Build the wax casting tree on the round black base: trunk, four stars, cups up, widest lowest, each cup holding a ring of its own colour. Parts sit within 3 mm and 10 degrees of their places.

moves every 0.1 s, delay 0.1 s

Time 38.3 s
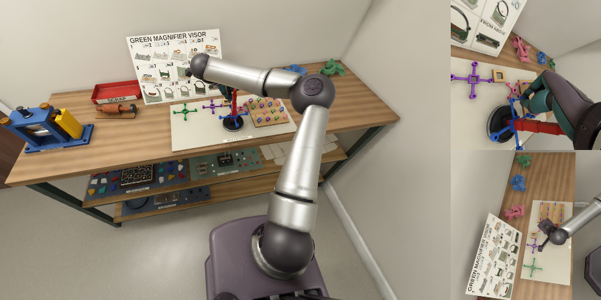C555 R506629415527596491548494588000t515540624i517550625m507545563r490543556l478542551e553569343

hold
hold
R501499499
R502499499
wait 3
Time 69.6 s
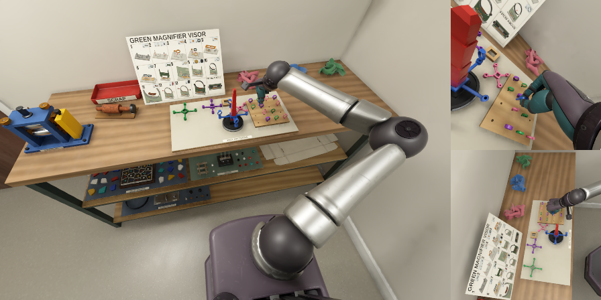C555 R536631412514599506480497598000t514539624i517549625m507544568r491540561l479540555e597577318

R466490472m500500497r500501497l500500498
R476497481m500500497l500501498
R487501490m500500497r500501498l500501498
Rm500501498r499501499
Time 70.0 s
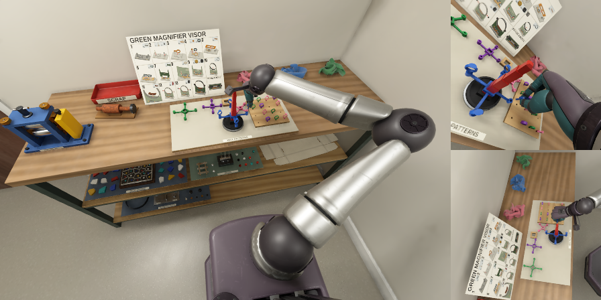C555 R525628404514599508480495598000t514539624i517549625m507544564r490541558l479540552e595573318

Rr499501499l500501499
hold
Rr500502499
hold
R500501499500500498500
R500502499500500496500
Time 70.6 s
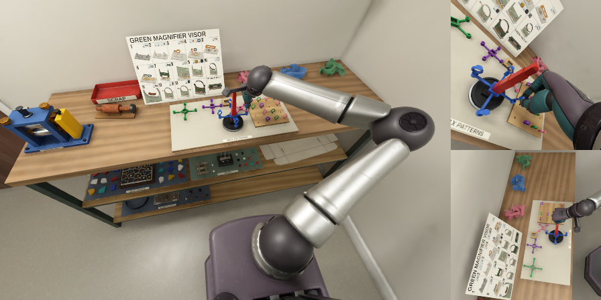C555 R524629403514599507480496598000t514539624i517549625m507545563r490543556l478541551e594572318

R499503499499500493500
R498504500498500491500
R498504500498500490500
R499503500499500492500
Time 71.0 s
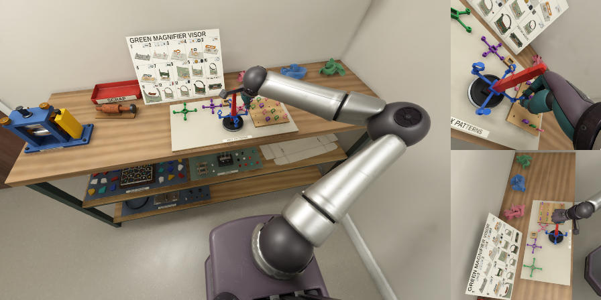C555 R524630403523597505480499598000t514539624i517549625m507545563r490543556l478541551e591570320

R499502499499500495500
R500503499
R500503499500500499500
R500503499
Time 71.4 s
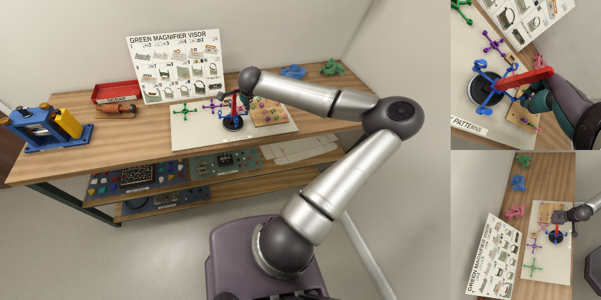C555 R524631403528596504480501598000t514539624i517549625m507545563r490543556l478541551e589569322

R500503499e501505503
R500504499
R500504500
R500504500
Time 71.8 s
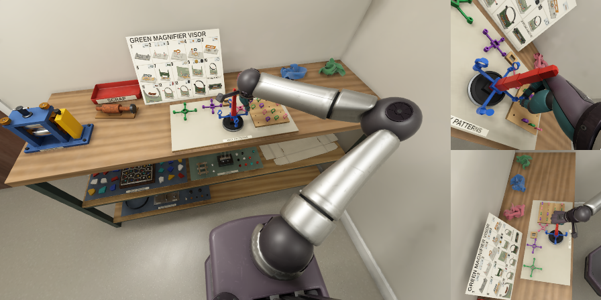C555 R524633403528596505480501598000t514539624i517549625m507545563r490543556l478541551e589570322

R500503500
hold
R500501499
hold
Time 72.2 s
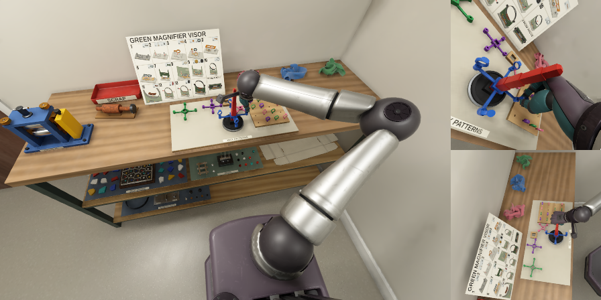C555 R524634404528596505480501598000t514539624i517549625m507545563r490543556l478541551e589570323

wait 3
R500499500
hold
Rt501507498i501493498
Rt500502499i500498499
